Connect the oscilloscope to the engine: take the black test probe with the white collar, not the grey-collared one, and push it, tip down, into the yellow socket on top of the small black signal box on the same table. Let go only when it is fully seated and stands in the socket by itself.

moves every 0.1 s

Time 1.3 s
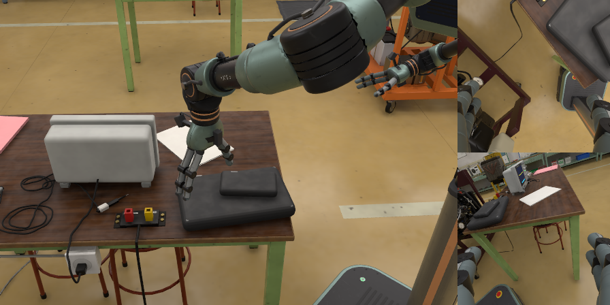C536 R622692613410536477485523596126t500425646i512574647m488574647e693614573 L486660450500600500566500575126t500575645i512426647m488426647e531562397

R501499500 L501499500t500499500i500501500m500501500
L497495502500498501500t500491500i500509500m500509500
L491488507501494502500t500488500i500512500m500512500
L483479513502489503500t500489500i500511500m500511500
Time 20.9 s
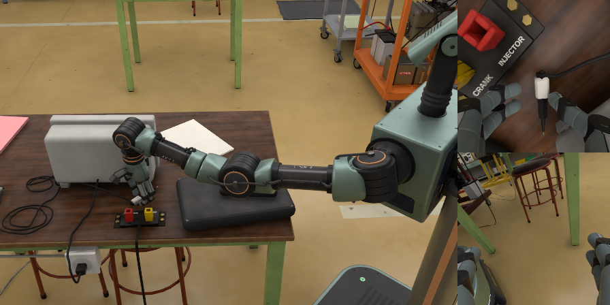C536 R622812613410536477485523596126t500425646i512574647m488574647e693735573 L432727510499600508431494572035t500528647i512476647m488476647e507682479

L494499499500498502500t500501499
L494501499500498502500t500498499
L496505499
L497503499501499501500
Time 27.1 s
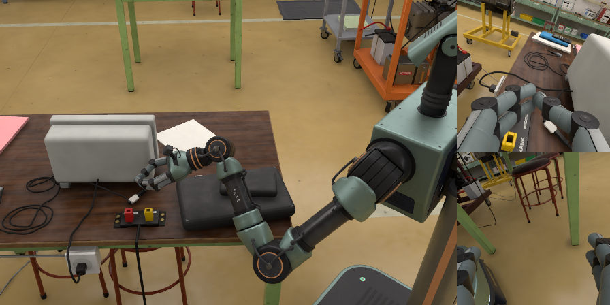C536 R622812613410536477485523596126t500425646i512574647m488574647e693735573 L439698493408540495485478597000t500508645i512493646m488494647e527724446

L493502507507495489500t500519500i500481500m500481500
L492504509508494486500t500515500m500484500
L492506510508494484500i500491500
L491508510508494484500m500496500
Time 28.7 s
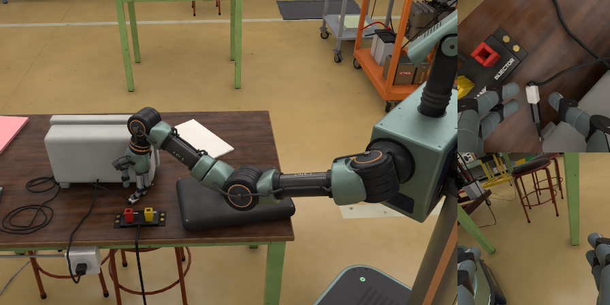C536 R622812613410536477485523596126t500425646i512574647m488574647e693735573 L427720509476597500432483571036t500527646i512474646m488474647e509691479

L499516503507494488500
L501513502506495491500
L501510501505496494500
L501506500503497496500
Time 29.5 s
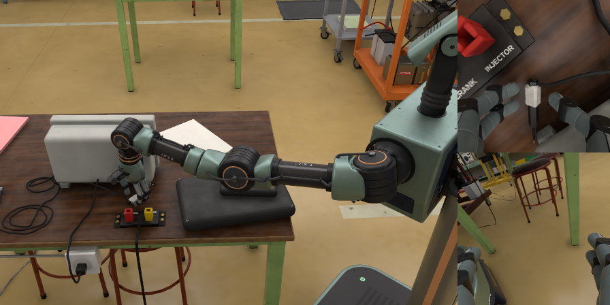C536 R622812613410536477485523596126t500425646i512574647m488574647e693735573 L427727511492599509423489563036t500527646i512474646m488474647e506678480

L502500499499500500500
L502502498499500499500
L502503498499500499500
L502503498
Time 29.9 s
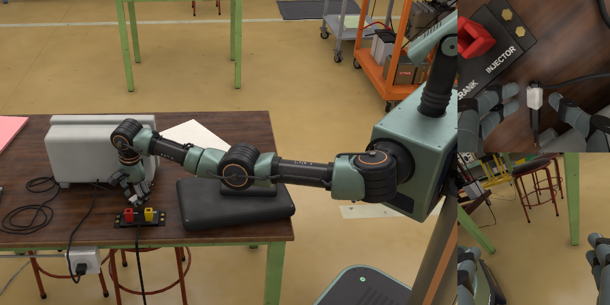C536 R622812613410536477485523596126t500425646i512574647m488574647e693735573 L427729510493600507423490563036t500527646i512474646m488474647e506677480

L502504499
L501504499
L501504499
L502499499
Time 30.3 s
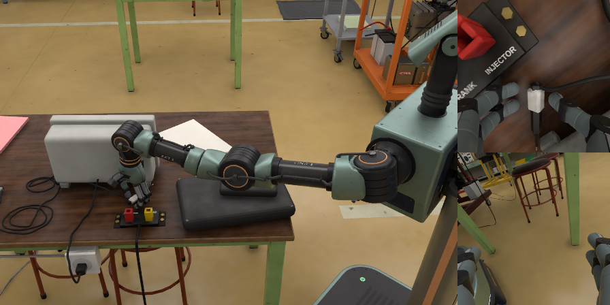C536 R622812613410536477485523596126t500425646i512574647m488574647e693735573 L427730510493600507423490563035t500527646i512474646m488475646e506677480

hold
hold
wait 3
L501500499t500496500i500504500m500504500
L501501499t500495500m500505500
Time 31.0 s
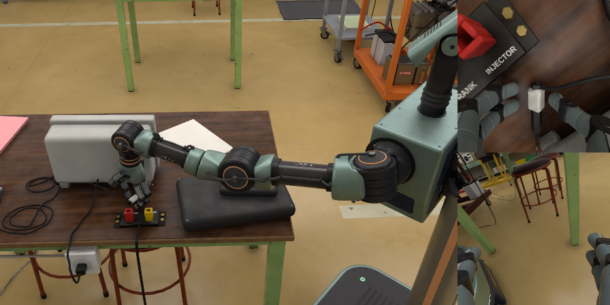C536 R622812613410536477485523596126t500425646i512574647m488574647e693735573 L427730510493600507423490563034t500526646i512475646m488475647e506678480

L501502500t500495500i500504500m500505500
Lt500495500i500504500m500505500
L500502500t500495500i500504500m500505500
Lt500495500i500504500m500505500
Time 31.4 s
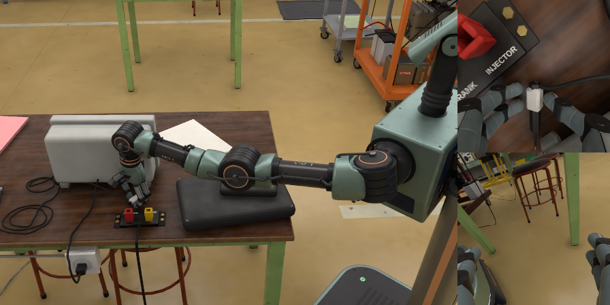C536 R622812613410536477485523596126t500425646i512574647m488574647e693735573 L427730510493600507423490563023t500520646i512479646m488481646e506677480

Lt500495500i500504501m500505500
Lt500495500m500505500
Lt500500499i500504501m500500501
Lt500500499i500505500m500499500
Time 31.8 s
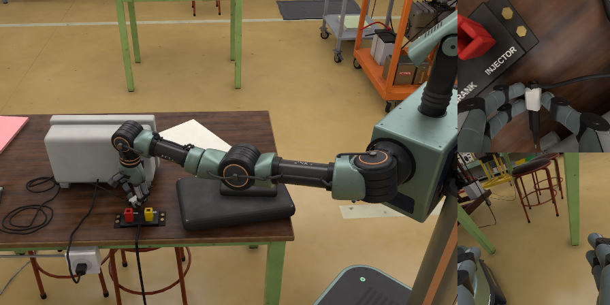C536 R622812613410536477485523596126t500425646i512574647m488574647e693735573 L427730510493600507423490563017t500517646i512482647m488484647e506677481

Lt500493498i500503499m500505499
Lt500483493i500509496m500512495
Lt500475488i500515493m500519492
Lt500475487i500518493m500520491
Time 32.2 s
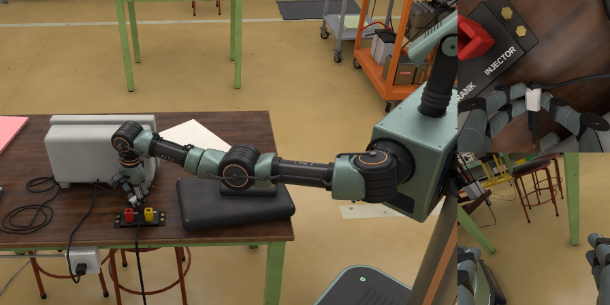C536 R622812613410536477485523596126t500425646i512574647m488574647e693735573 L427730510493600507423490563013t500515645i512484646m488485646e506677481

hold
hold
hold
L501492496499502501500
L502483494497505503500
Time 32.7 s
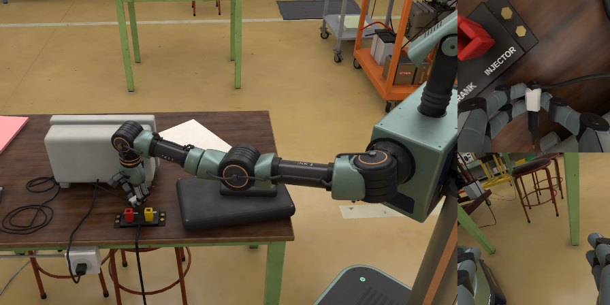C536 R622812613410536477485523596126t500425646i512574647m488574647e693735573 L427729510493600507423491564012t500514645i512484646m488486646e506678480

L501477494495508507500
L502476495493510510500
L502477496493510511500
L502478497493509513500
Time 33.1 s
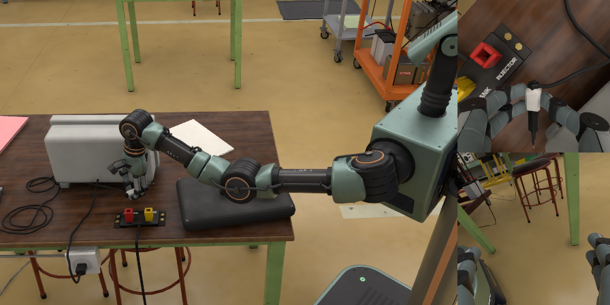C536 R622812613410536477485523596126t500425646i512574647m488574647e693735573 L427720508480598500434487574012t500514645i512484646m488486646e508688479

L503481497494508514500
L504482496494507515500
L504483495495506515500
L505483494495506515500
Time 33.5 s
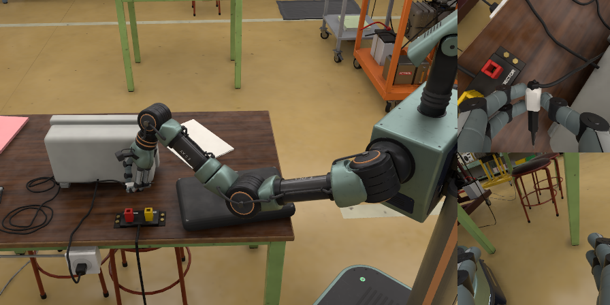C536 R622812613410536477485523596126t500425646i512574647m488574647e693735573 L428712506460591495446481582012t500515645i512484646m488486646e511699476

L507484493495506515500
L507487493496505513500
L506490494497504510500
L505491494497503508500
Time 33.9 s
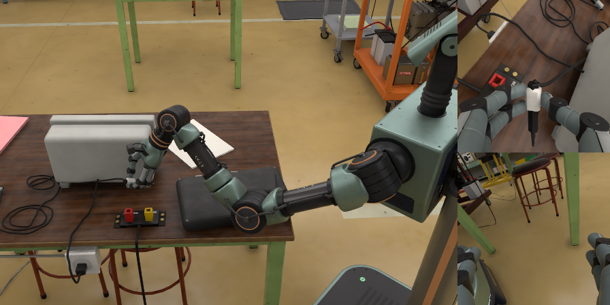C536 R622812613410536477485523596126t500425646i512574647m488574647e693735573 L429707504442581493457476587012t500515645i512485646m488486646e515708471

L504494496
hold
L502498499500500501500
hold
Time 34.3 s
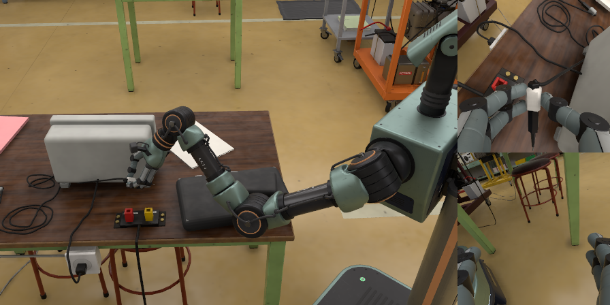C536 R622812613410536477485523596126t500425646i512574647m488574647e693735573 L430706503439579493459476588012t500515645i512485646m488486646e516709470

L502498499500500500500
hold
L502496499500500501500
L504494497499501503500
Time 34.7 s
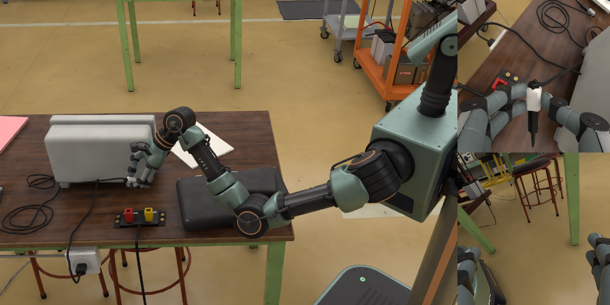C536 R622812613410536477485523596126t500425646i512574647m488574647e693735573 L430705503438578493460476588012t500515645i512485646m488486646e516709470

L505494496498501505500
L505494496498501505500
L505493497499501504500
L505493496499501504500
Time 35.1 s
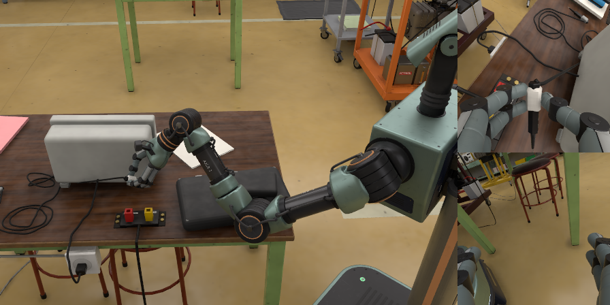C536 R622812613410536477485523596126t500425646i512574647m488574647e693735573 L431704502433574492463476590012t500515645i512485646m488486646e517712468

L505493496499501505500
L505493496499502505500
L506493495498502505500
L506493495498502505500
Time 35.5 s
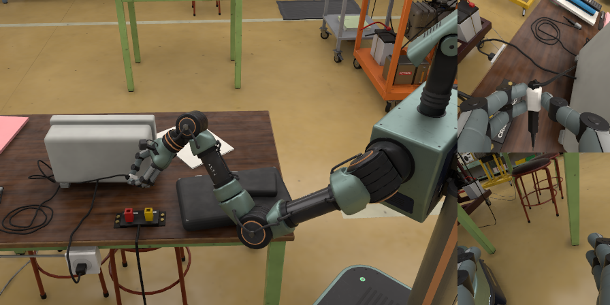C536 R622812613410536477485523596126t500425646i512574647m488574647e693735573 L433701500428569493468476591012t500515645i512485646m488486646e518714465

L505495496498501505500
L504496496498501506500
L504496496498502506500
L505496496498502505500
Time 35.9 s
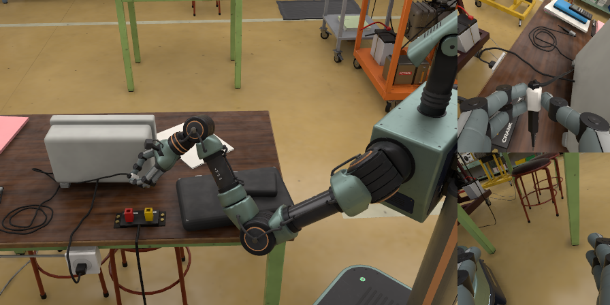C536 R622812613410536477485523596126t500425646i512574647m488574647e693735573 L434700499422563492472476593012t500515645i512485646m488486646e520717462

L505496495497502505500
L505496495497502506500
L505496495497502506500
L505496496498502506500
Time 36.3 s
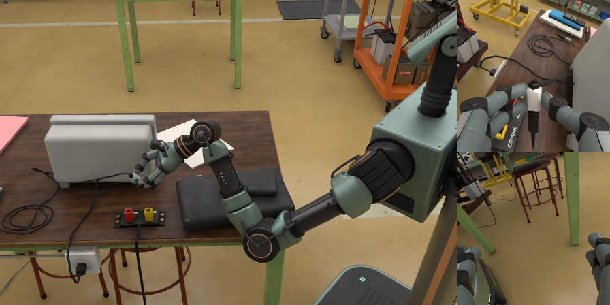C536 R622812613410536477485523596126t500425646i512574647m488574647e693735573 L436699497417556492477478595012t500515645i512485646m488486646e522720459

L505496496498502506500
L505496495497502506500
L505497495496502506500
L505497495497503506500
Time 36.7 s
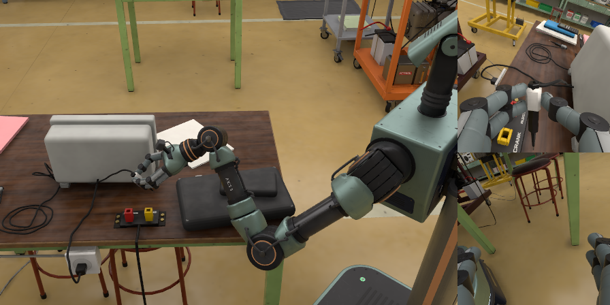C536 R622812613410536477485523596126t500425646i512574647m488574647e693735573 L437697496413548493481481596012t500515645i512485646m488486646e524722454

L505498496497503506500
L505498495497502506500
L504498495496502507500
L504498495496503507500
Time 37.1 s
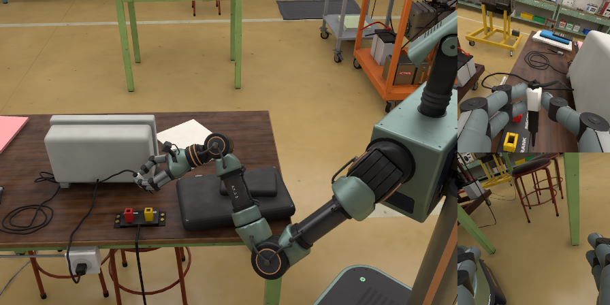C536 R622812613410536477485523596126t500425646i512574647m488574647e693735573 L439697494408539494487485598012t500515645i512485646m488486646e527724448

L505498496496503507500
L505499495496503507500
L505499495495503507500
L505500495494504508500
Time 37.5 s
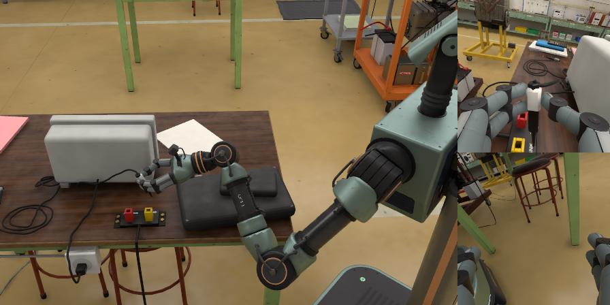C536 R622812613410536477485523596126t500425646i512574647m488574647e693735573 L440696492404529496493490599012t500515645i512485646m488486646e530726441

L505500495494504508500
L505501495494504508500
L505501495493504509500
L505502495493504509500
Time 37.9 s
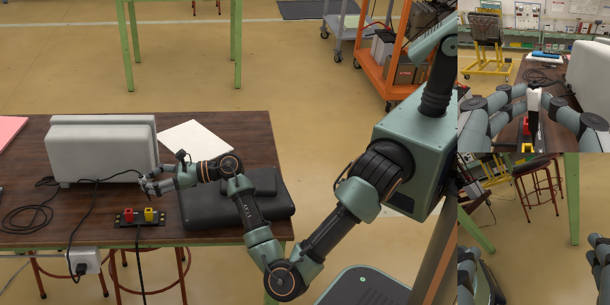C536 R622812613410536477485523596126t500425646i512574647m488574647e693735573 L442697490401517499499500600012t500515645i512485646m488486646e534725431

L504502496494504509500
L503502497496503508500
L502502498498502505500
hold
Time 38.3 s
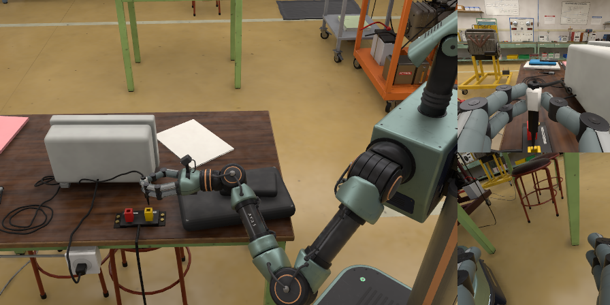C536 R622812613410536477485523596126t500425646i512574647m488574647e693735573 L443698490400507503503505600012t500515645i512485646m488486646e537725425

L500499500500500501500
Li500517492m500518493
hold
hold
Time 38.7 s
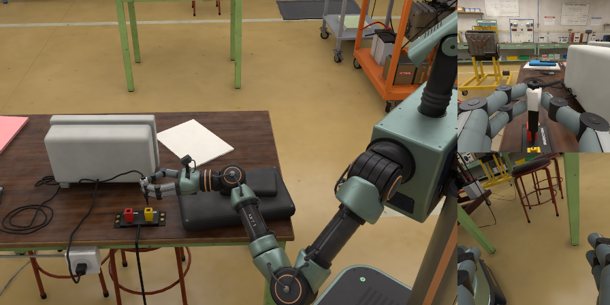C536 R622812613410536477485523596126t500425646i512574647m488574647e693735573 L443698490400507503503505600012t500515645i512485646m488486646e538725425

L502500499
L502502500
L502504500
L501505500
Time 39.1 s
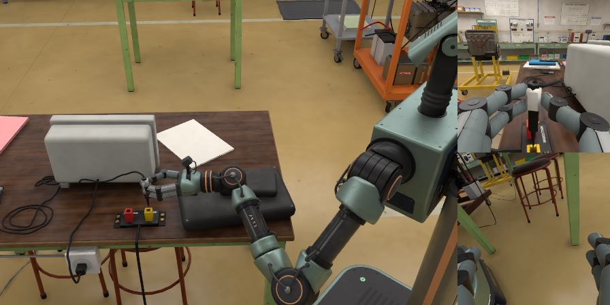C536 R622812613410536477485523596126t500425646i512574647m488574647e693735573 L443699490400507503503505600012t500515645i512485645m488486646e538726425

L501505499
L500504499
L500504500
L499504500
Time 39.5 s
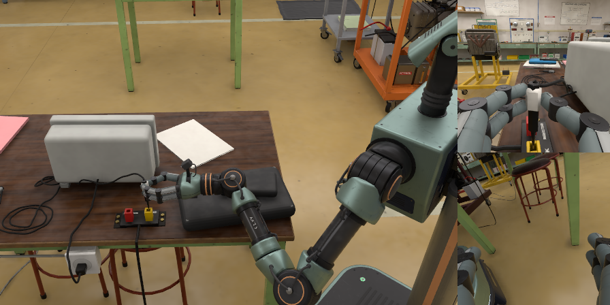C536 R622812613410536477485523596126t500425646i512574647m488574647e693735573 L443702490400507503503505600012t500515645i512485645m488486646e540727425

L499504499
L499504499
L498503499
L498503500
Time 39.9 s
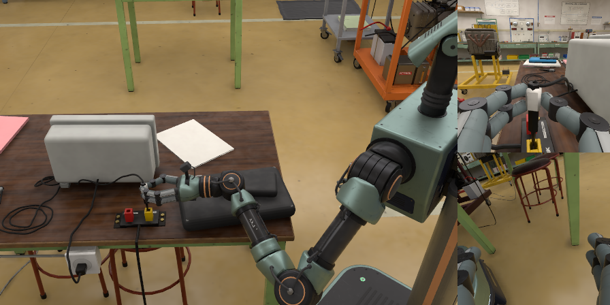C536 R622812613410536477485523596126t500425646i512574647m488574647e693735573 L442704490400507503503505600012t500515645i512485646m488486646e540728426

L499503500
L501504500
L501505499
L502505499
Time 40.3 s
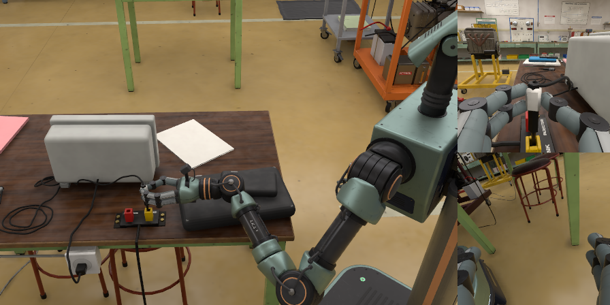C536 R622812613410536477485523596126t500425646i512574647m488574647e693735573 L442706490400507503503505600012t500515645i512485646m488486646e541728426

L502504499
L502504499
L501504499
L501504499
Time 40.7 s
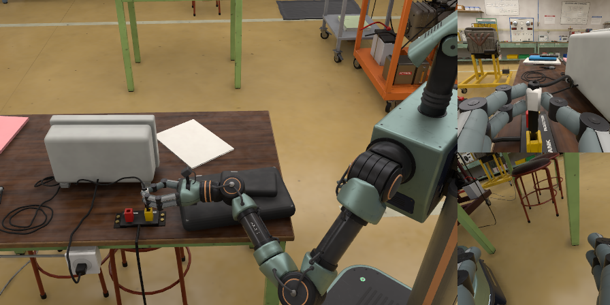C536 R622812613410536477485523596126t500425646i512574647m488574647e693735573 L443708490400507503503505600012t500515645i512485645m488486646e543729426

L501504500
L501504500
L501505499
L501504499
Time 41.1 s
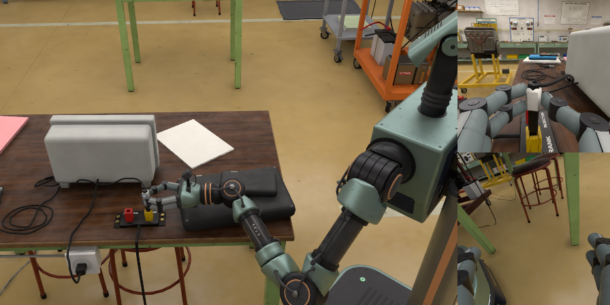C536 R622812613410536477485523596126t500425646i512574647m488574647e693735573 L443710490400506503503505600012t500515645i512485645m488486646e544730426

L501505499
L500507499
L500499499
hold
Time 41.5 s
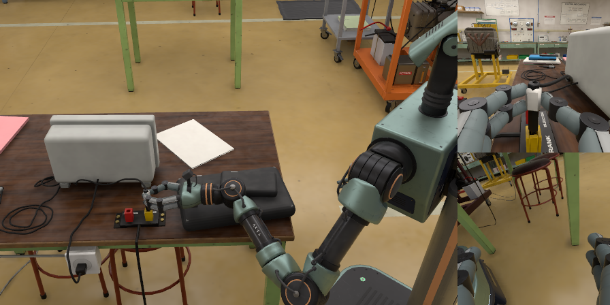C536 R622812613410536477485523596126t500425646i512574647m488574647e693735573 L443710490400507503503505600012t500515645i512485645m488486646e544730426

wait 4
Lt500487495i500509497m500510497
Lt500501500i500501500m500501500
Lt500502500i500499500m500499500
Lt500502500i500497500m500497500
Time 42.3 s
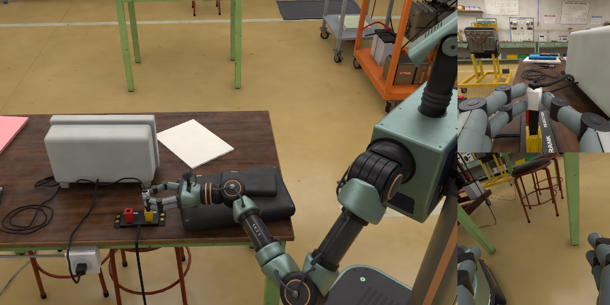C536 R622812613410536477485523596126t500425646i512574647m488574647e693735573 L443710490400507503503505600016t500518646i512484646m488485647e544730426

Lt500502500i500496500m500496500
Lt500508500i500492500m500491500
Lt500514500i500487501m500486500
hold
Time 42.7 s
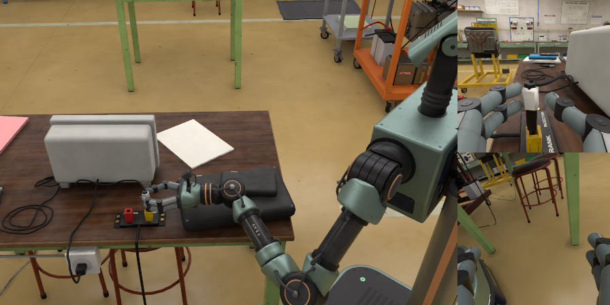C536 R622812613410536477485523596126t500425646i512574647m488574647e693735573 L443710490400507503503505600031t500525646i512476646m488476647e544730426

hold
hold
hold
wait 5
L503498499
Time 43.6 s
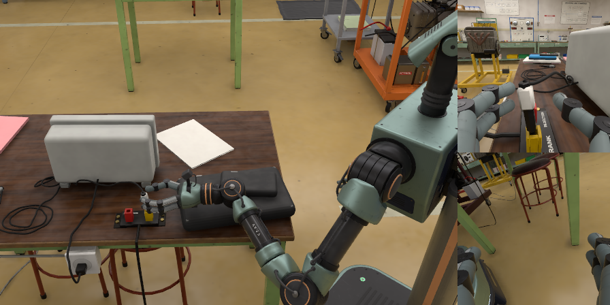C536 R622812613410536477485523596126t500425646i512574647m488574647e693735573 L443710490400507503503505600046t500532646i512469647m488469647e544730426

L509497499500500499500
L520491499500500495500
L533482499500500489500
L537476499500500486500
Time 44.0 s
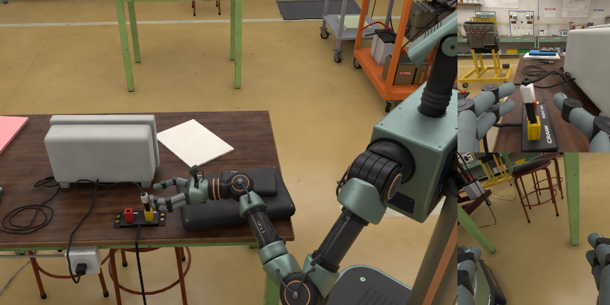C536 R622812613410536477485523596126t500425646i512574647m488574647e693735573 L451706490401515503503505600046t500532646i512469647m488469647e543728423

L531476499500500485500
L523479499499500486500
L516483499499500489500
L511488499500500492500
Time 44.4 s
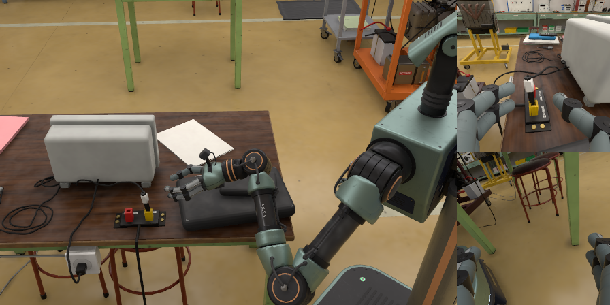C536 R622812613410536477485523596126t500425646i512574647m488574647e693735573 L461698490406533503505505600046t500532646i512469647m488469647e534722423

hold
hold
hold
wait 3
L500499499
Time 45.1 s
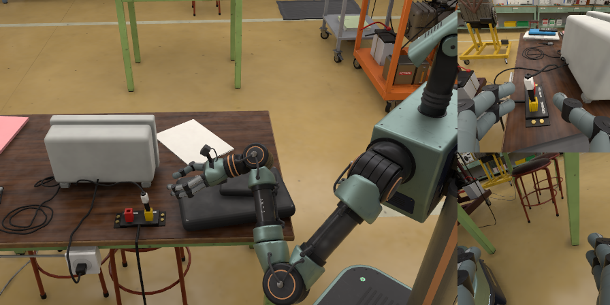C536 R622812613410536477485523596126t500425646i512574647m488574647e693735573 L463697490407536503505504600046t500532646i512469647m488469647e532720424

hold
L500499500
L500499500
hold
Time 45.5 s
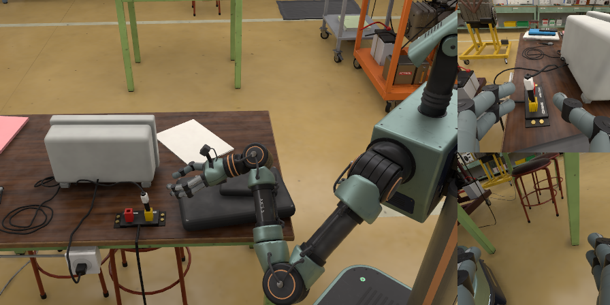C536 R622812613410536477485523596126t500425646i512574647m488574647e693735573 L462697490407536503505504600046t500532646i512469647m488469647e532720424

hold
hold
hold
hold
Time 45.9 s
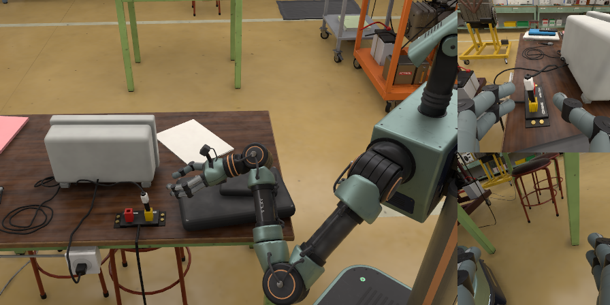C536 R622812613410536477485523596126t500425646i512574647m488574647e693735573 L462697490407536503505504600046t500532646i512469647m488469647e532720424

hold
hold
hold
hold
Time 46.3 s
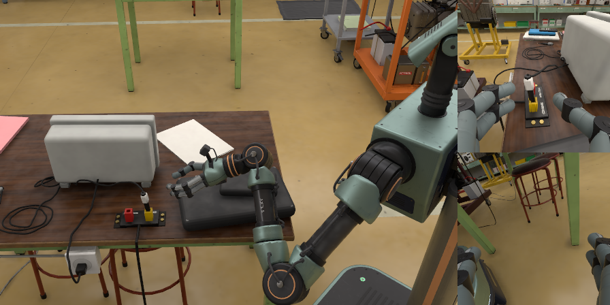C536 R622812613410536477485523596126t500425646i512574647m488574647e693735573 L462697490407536503505504600046t500532646i512469647m488469647e532720424

done
